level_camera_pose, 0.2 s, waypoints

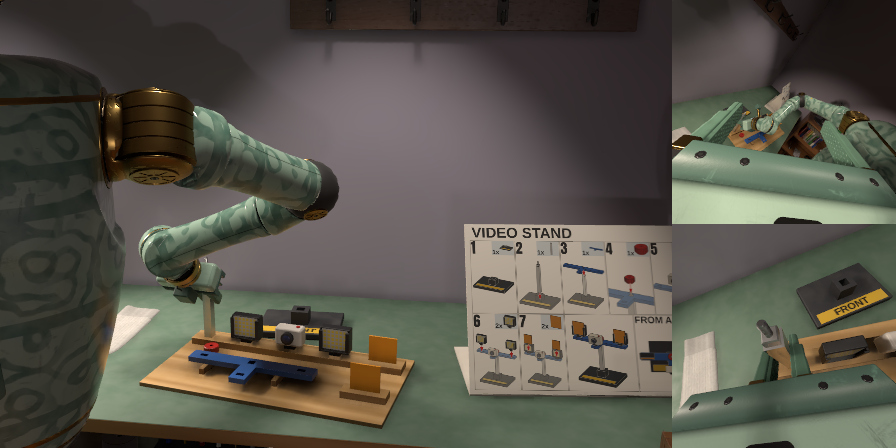R -242 526 1351, 24 67 71, 95 0 -32, 15. L -606 140 1210, 97 10 20, 22 -39 -89, 110. Camera 626, 0 27 96, 100 -1 0
R440632588524567571595500468015 L348535553597510520522461411110

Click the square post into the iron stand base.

R440625588524567570595499468000
